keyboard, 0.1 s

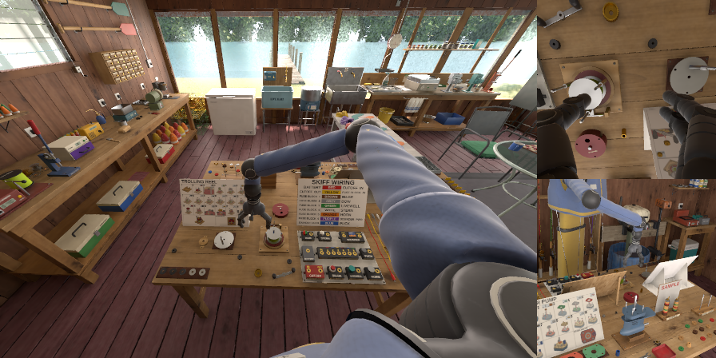R -73 798 586, -1 100 -1, -99 -1 16, 118, tips 0 -71 177, 15 69 178, -15 69 179. Base. Camera 939, 0 64 77, 100 0 0

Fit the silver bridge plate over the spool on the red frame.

> a27 s1 q1
